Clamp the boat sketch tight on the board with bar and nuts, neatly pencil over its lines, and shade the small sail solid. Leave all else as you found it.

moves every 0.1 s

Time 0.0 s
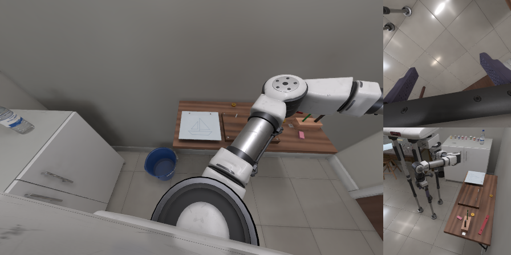C552 R636591272503600497555501583110e559554317

hold
B499498501
B495494502
B490488504
B485482505
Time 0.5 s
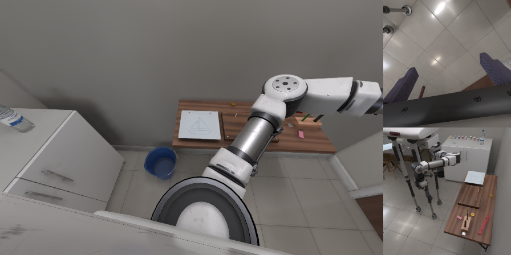C552 R636591272503600497555501583110e559554317

B481476507
B477470509
B473465511
B470462513
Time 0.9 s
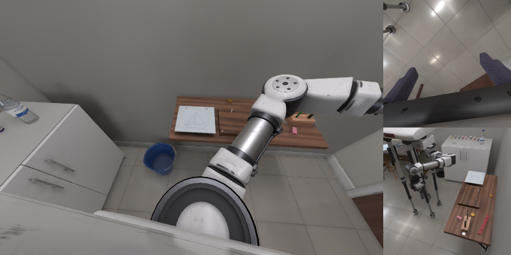C552 R636591272503600497555501583110e559554317

B468459513
B466457514
B465455514
B465455515
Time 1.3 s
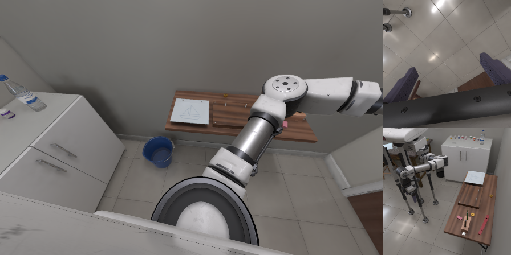C552 R636591272503600497555501583110e558554317

B465456514
B466457514
B468459513
B471463512
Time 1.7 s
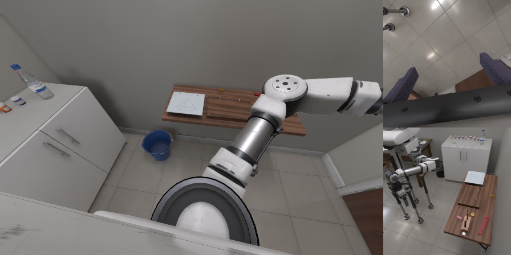C552 R636591272503600497555501583110e559554318

B474467510
B478472509
B482477507
B486482506
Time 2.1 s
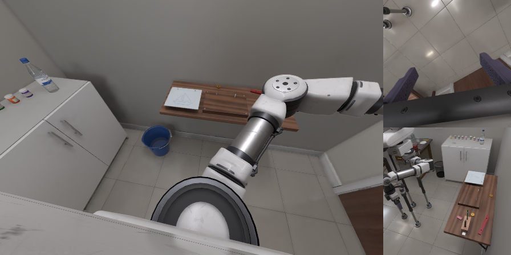C552 R636591272502600497555501583110e559554317

B491488504
hold
hold
hold
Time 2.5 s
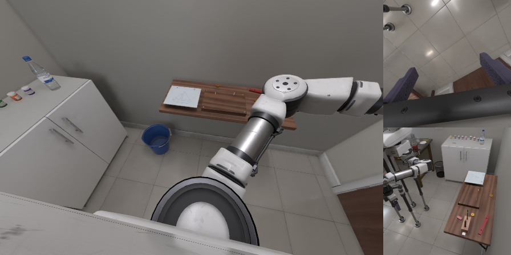C552 R636591272502600497555501583110e559554317

R500498500 B500500500
R500492499e500492500
R500483500e500483500
R500476500e500476500
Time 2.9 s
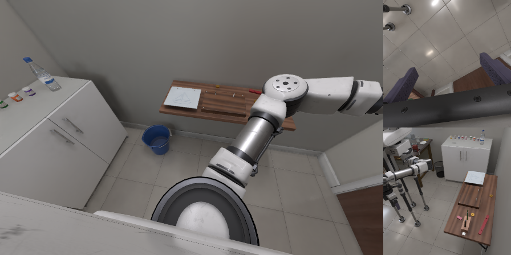C552 R636591272502600497555501583110e558553317

R500474500e500475499
R500475500e500477499
R500480500e500481500
R500488500e500485501
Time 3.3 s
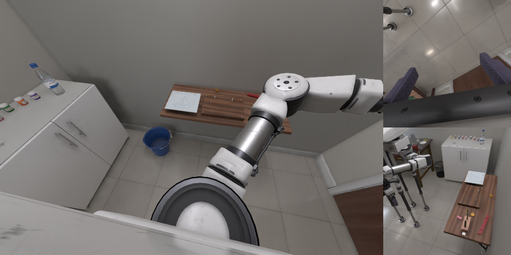C552 R636590272503600497555501583110e559553317

hold
hold
hold
hold
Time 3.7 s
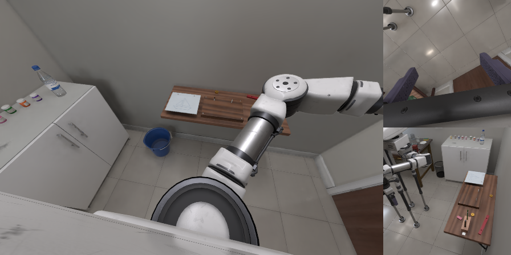C552 R636591272502600497555501583110e558553317

hold
hold
R498501501499499501500
R495502501497498502500
R492504502495498502500e493500506
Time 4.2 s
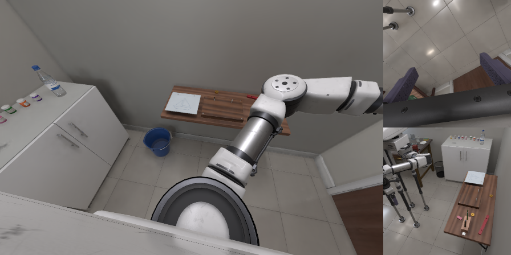C552 R635592272501600495554503584110e558554318

R489506503493497503500e490499508
R486507504492495505500e486499510
R482507504490493506500e484502512
R480507503487492507500e479502514
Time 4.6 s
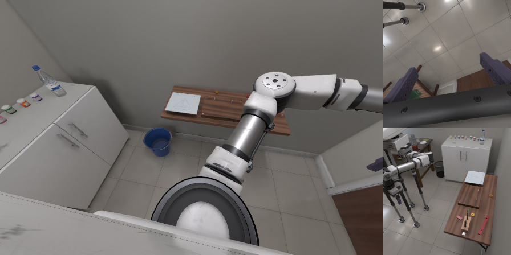C552 R630594273496599484548516586110e553554322

R477506503485490508500e476502515
R475505503483488509500e473502516
R473502503481487509500e469502517
R472500503479485510500e465503517
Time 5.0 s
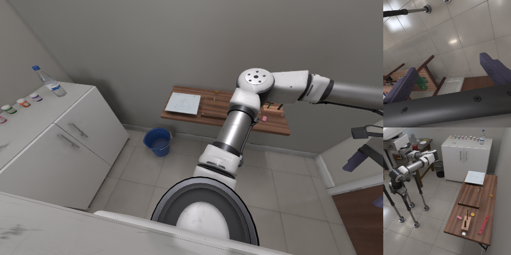C552 R620597274490591460531541586110e542555328

R472495502478483511500e462503516
R473491503476480512500e459503515
R475486504474478513500e456503514
R477482507472477513500e453503512
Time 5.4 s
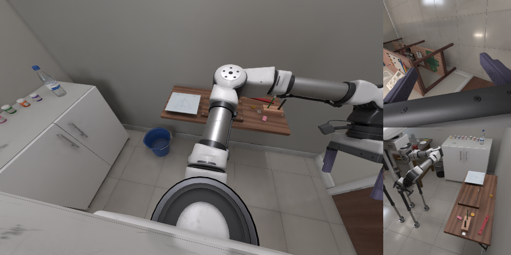C552 R609593275492571430500570571110e525556334

R480477510470475513500e450504510
R484473515468473514500e447504507
R488469522467471515500e446505504
R491467530466470515500e444504500
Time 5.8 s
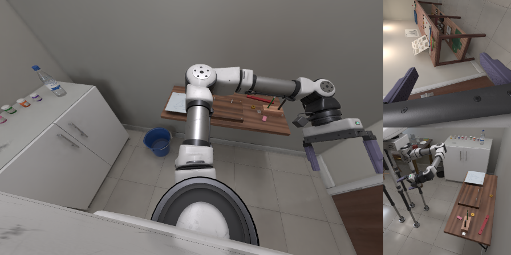C552 R602583281514535407465589528110e504557337

R492467539464469515500e442503496
R492468549463468514500e442503492
R491470559461468514500e443505489
R488475568460468514500e443506485
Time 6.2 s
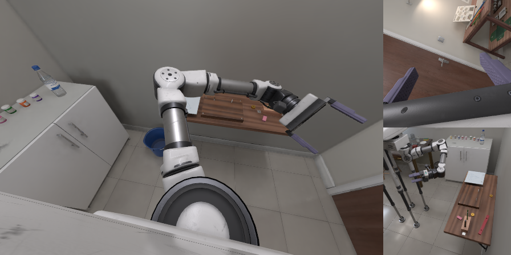C552 R598570301552493415450578463110e480558334

R483481576459469513500e444506481
R475489581458469511500e446505477
R467497585457469509500e447505473
R459506586456470508500e450503470
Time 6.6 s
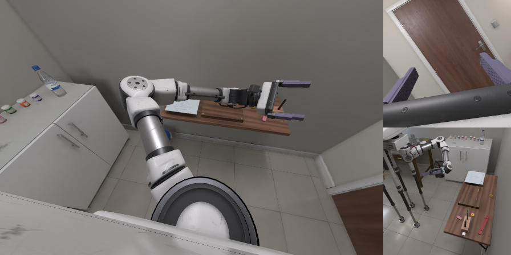C552 R588565333585466459470532410110e458560325

R450514584456472506500e452504467
R442522578457473504500e456504465
R436529571458474502500e459504463
R431535561458475499500e463505462
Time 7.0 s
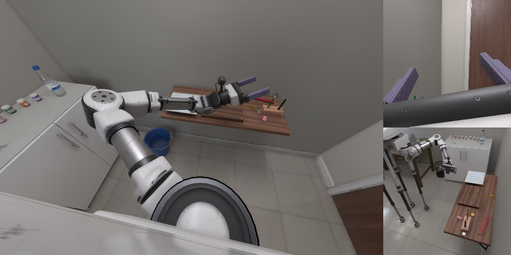C552 R565573365592464517507471404110e440561311

R428540551459477497500e466504461
R428544540461478495500e469504461
R429544531464480494500e475504463
R433545520466481492500e477504463
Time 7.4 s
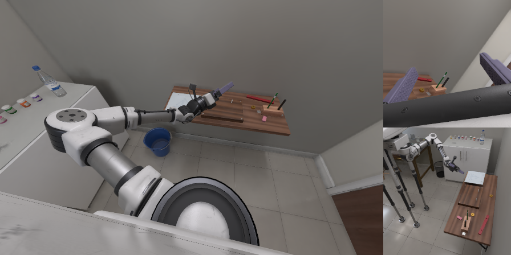C552 R536591382577480560528425440110e428563295

R436544512469483491500e481503465
R443541504471484491500e483501466
R448538499474486491500e486502468
R456534495477487491500
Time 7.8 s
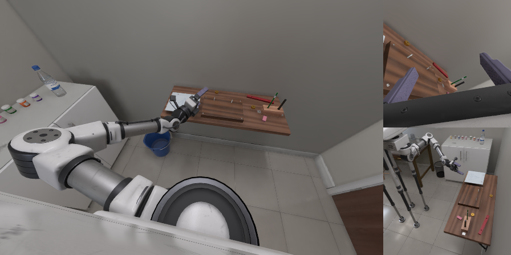C552 R511608384560501580525405482110e420564281

R461530493481489491500
R468526492484490492500
R474521492486492493500e495501483
R481516492489494494500
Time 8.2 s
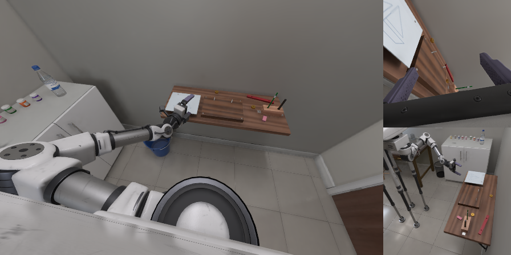C552 R498619381549514586514401509110e418564272

R487512494492496496500
R492508496495497497500
hold
hold
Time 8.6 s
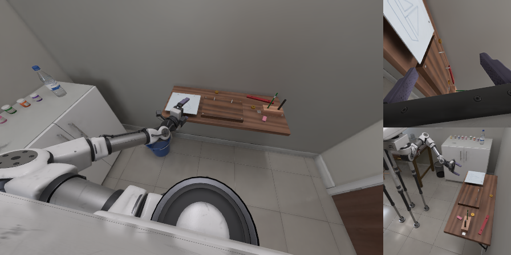C552 R494622379546519587508402517110e417565269

hold
R497504503501498500492
R494511506502496500467
R489521510505493499500
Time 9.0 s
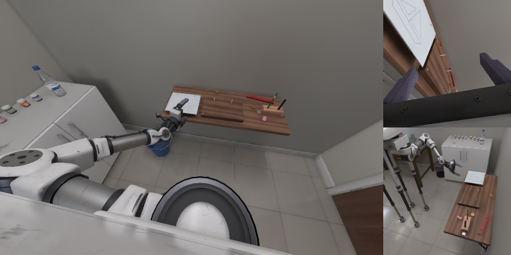C552 R492625381543517589508402515103e417567270

R485530514507490498460
R481536517507487497460
R480538518507486497460
R482535516507487498463e508547508
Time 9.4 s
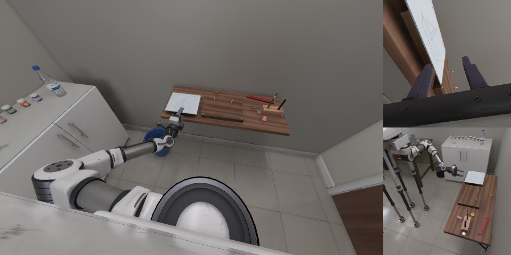C552 R484639387527506596502400506045e418586273

R485529513506489499471
R490519509504493499500
R493512505503495499500
R497506502
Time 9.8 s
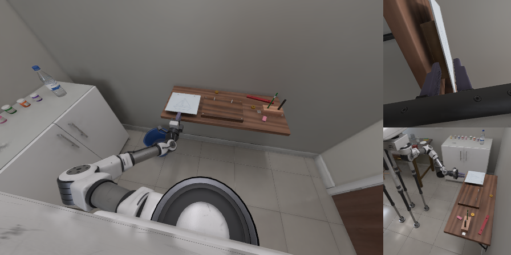C552 R480647391517500598501400500024e421598274

hold
hold
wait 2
R500499502
R500499504
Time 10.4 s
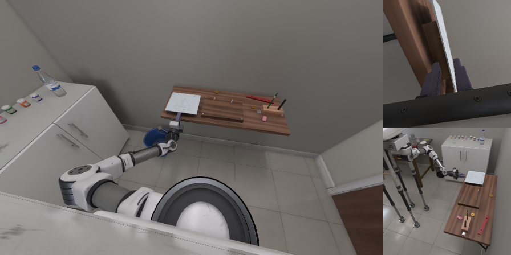C552 R480647391517500599501400500024e421599275

R501500507
R503500509499500500497
R503500512
R502499514e504499512
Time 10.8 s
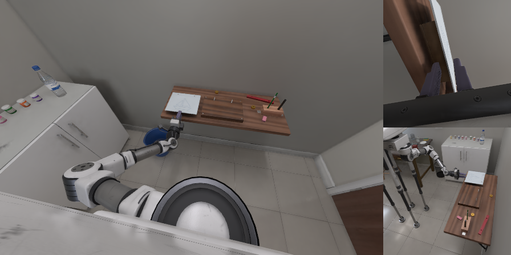C552 R481647395517501598501400501023e422600277

R502500514500500500496e504499512
R502500513e505502511
R502500509e504502508
R502500506e503501506
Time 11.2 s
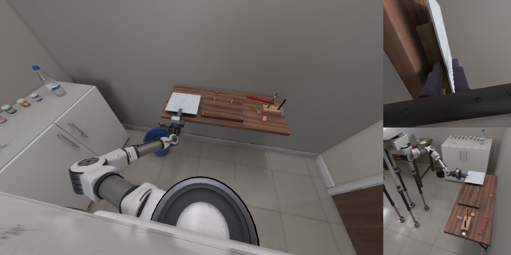C552 R482647400517501598501400501019e424600281

hold
hold
R500500500
R500500500500500500481
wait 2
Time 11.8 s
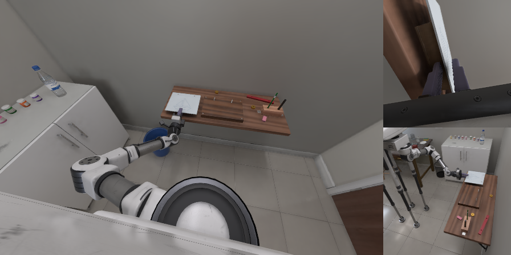C552 R482647400517501599501400501019e424600282

hold
hold
hold
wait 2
R500496500
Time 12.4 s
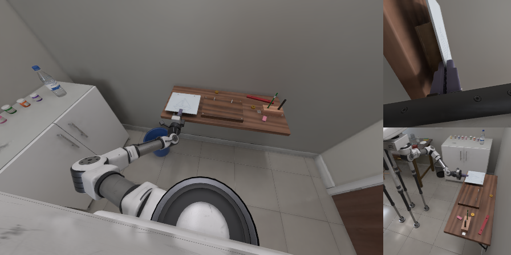C552 R482647400517501599501400501002e424600282

R500490500
R500482500
R502476500e496484500
R510476498e498484504
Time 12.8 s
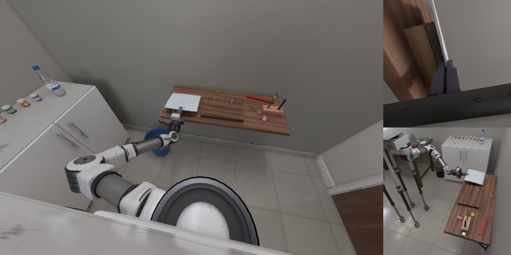C552 R483641400517501599501400501002e423596282

R519480496e500488507
R531488493e505496513
R539493491e509502518
R547498490e513509522
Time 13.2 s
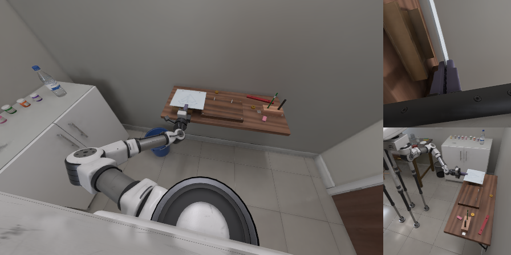C552 R494634398517501599501400501002e424593286

R549500489e516512524
R550500489e518514525
R550500489e520514526
R551501489e523517526
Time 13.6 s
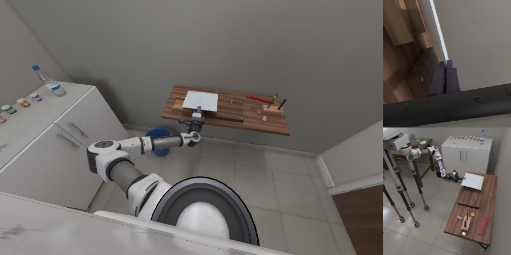C552 R514634394517501599501400500002e431598297

R550500488e525518525
R550500488e528520525
R549500489e529519524
R545501490e529518521
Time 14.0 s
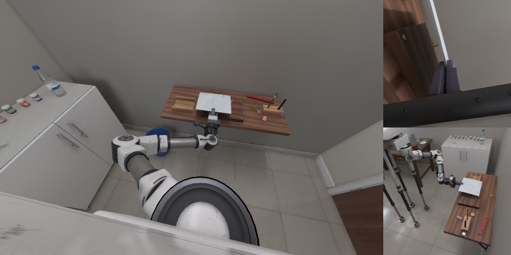C552 R534634389517501599501400500002e442606307

R538501492e526515517
R527500494e519510512
R517500496500501500500
hold
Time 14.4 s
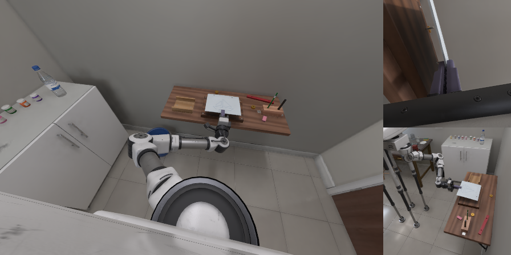C552 R546635387517501598501400500002e451611312

R502500499
hold
hold
R500501501
R500502501
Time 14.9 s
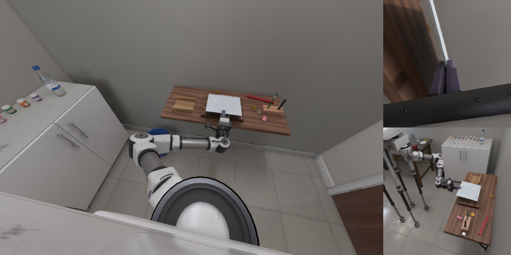C552 R547635387518501598501400501002e451611313

R501505501
R501507500500499500500
R501509500
R501509500
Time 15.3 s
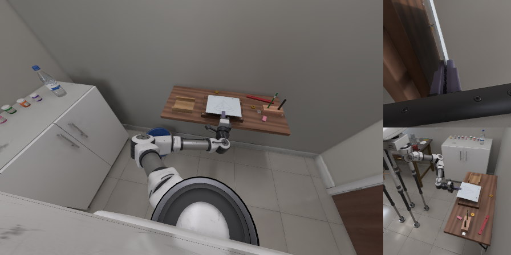C552 R547638387517501599501400500002e452613312

R500509500
R500510500e502502500
R500513500e502503500
R500515500e503505500
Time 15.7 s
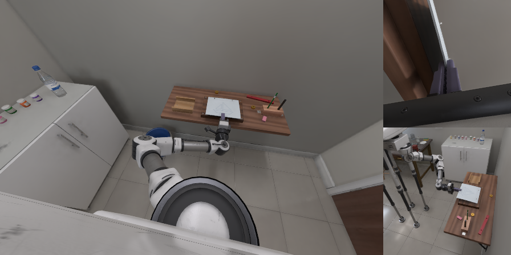C552 R547643387517501599501400500002e453614312

R500516500
R500514500
R500511500
R500507500
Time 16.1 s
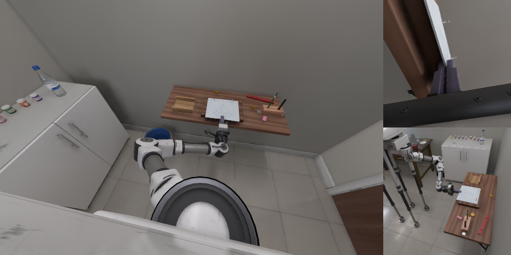C552 R547648387517501599501400501002e454617311

R500503500
R500501500
hold
hold
R500500500500500500514
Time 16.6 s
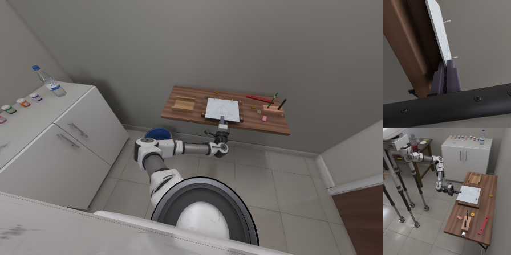C552 R547648387517501599501400501002e454617311

hold
hold
hold
hold
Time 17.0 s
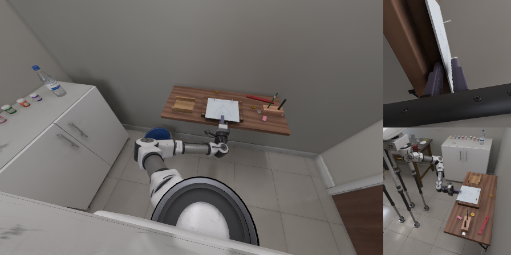C552 R547648387517501599501400501016e454617311

R499500498
R499500495
R498499490
R498498486e495498497
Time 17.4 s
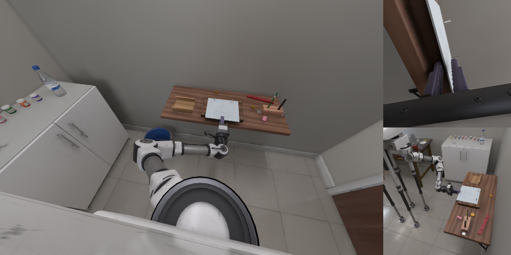C552 R547648384517501599501400501016e453618310

R498491485e493495498
R497481488500500500511e492491499
R498469491e491488500
R499461494500500500521e491484502
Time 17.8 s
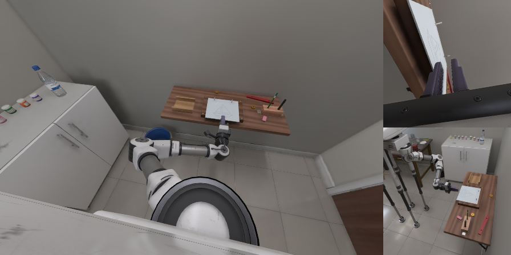C552 R546639379517501599501400501016e450615310

R500461496e493484503
R500467498500500500523e494486503
R499477499
R499485499
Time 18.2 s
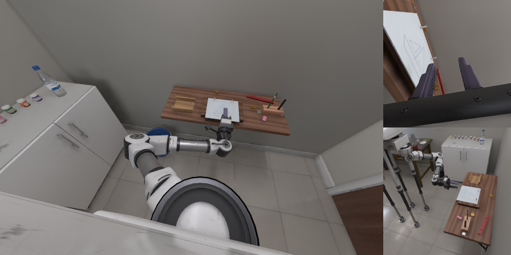C552 R546627378517501598501400501040e448609311

hold
hold
R500500500
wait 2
R501500501
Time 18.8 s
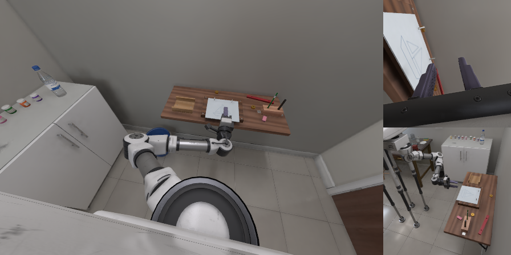C552 R546626378517501599501400501040e448609311

R503499503500502499500
R506498505500504497500
R508497507501506496500
R511496509501507495500e499495502
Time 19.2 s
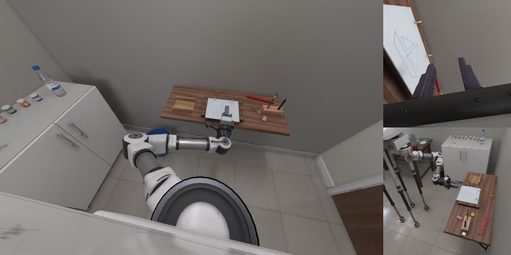C552 R548625380523499597497400500040e447608311

R513495511500509494500e498491503
R516493512500512493500
R517493514499513493500
R518494514498515492500
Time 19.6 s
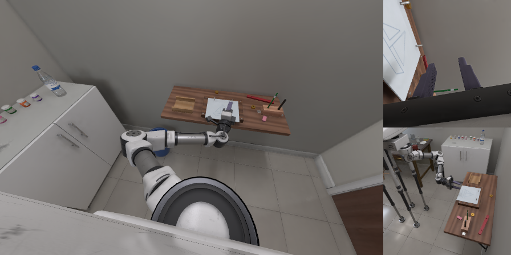C552 R555622386538497592487401502040e447605312

R518494513496517492500e496488501
R517495512495518493500e495485502
R517495511493519494500e496485502
R515498510491519494500e496487501
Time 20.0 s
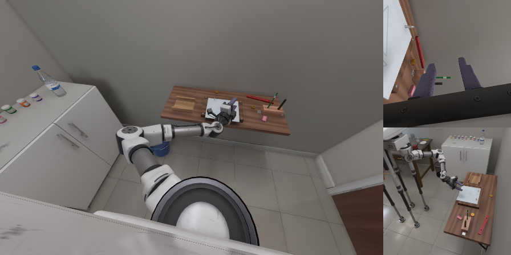C552 R561620390557498582480403512040e445600312

R512499508489519496500e496486501
R509501506487519497500e496486501
R504503505484519499500e496485501
R499505503482518501500e495484500
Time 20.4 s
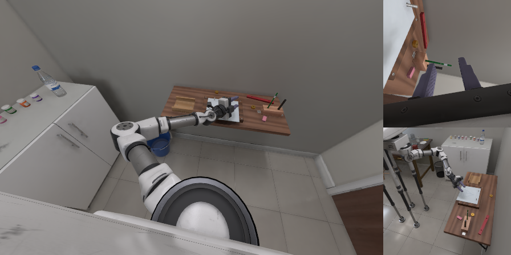C552 R565621393579511561483409539040e443594313

R494506501481516503500
R489507499480515505500
R484508498478513507500e497486500
R479508497477511508500e497485500
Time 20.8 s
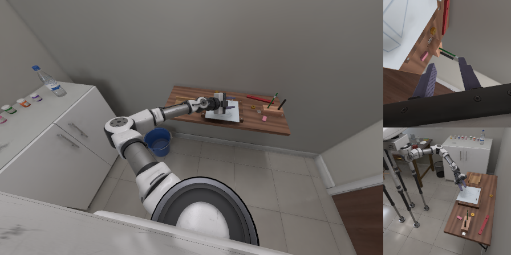C552 R560624393587531538499424565040e442588313

R474508496476508510500e497484500
R470506494477507511500e498486500
R467504493477505512500e499486501
R466502493478503512500e498487499
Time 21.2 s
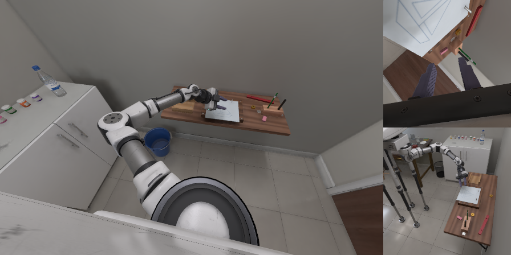C552 R547625391583553517514450586040e441582313

R465502492479501512500e498487499
R465499492480500512500e499486500
R466499492482499512500e500489500
R468496492484499511500e500490501
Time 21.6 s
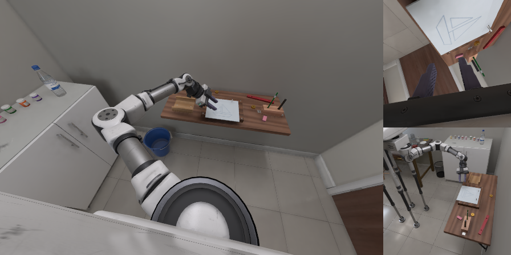C552 R533625387573568501519478596040e440578312

R471495493486498510500e499492500
R475496493488498509500e500493500
R479495494490498507500e499494499
R484497495492499506500e501496501
